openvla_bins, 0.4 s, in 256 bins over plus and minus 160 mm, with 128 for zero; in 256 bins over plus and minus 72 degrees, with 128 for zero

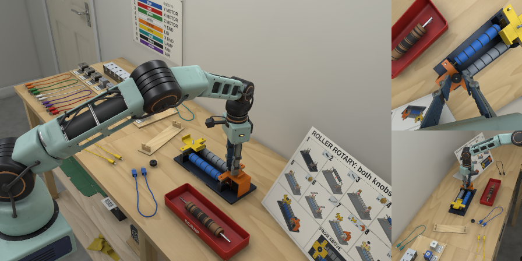R 121 115 1251, -2 83 56, -27 -54 80, 35. Base. Camera 888, 2 -83 -56

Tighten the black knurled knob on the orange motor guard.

128 128 128 128 128 128 0 128 128 128
